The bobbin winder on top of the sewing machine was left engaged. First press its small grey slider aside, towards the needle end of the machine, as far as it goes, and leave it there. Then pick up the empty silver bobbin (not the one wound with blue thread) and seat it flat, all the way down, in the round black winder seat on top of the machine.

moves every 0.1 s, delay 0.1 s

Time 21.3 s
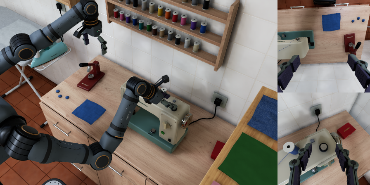C547 R529730454566571526538499407064e454743391 L444701512500600500423500564106e375672479

R471474488
R476480490
R484487494
hold
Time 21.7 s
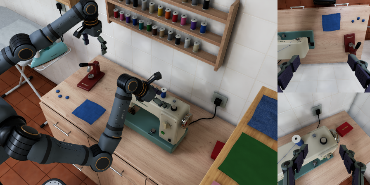C547 R522723451566571526538499407075e455742389 L444701512500600500423500564106e375672479

R496497499
hold
hold
hold
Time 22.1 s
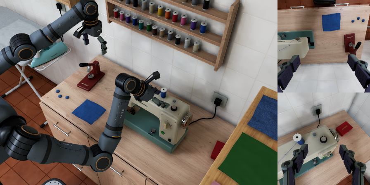C547 R521723451566571526538500407075e455742389 L444701512500600500423500564106e375672479

hold
hold
hold
hold
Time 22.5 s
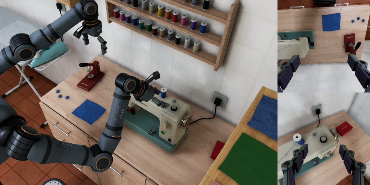C547 R521723451565571526538500407075e455742389 L444701512500600500423500564106e375672479

hold
hold
hold
hold
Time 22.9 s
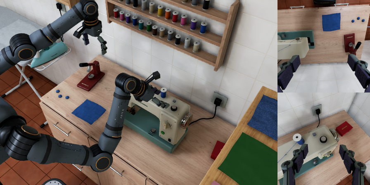C547 R521723451565571526538499407075e455742389 L444701512500600500423500564106e375672479

done
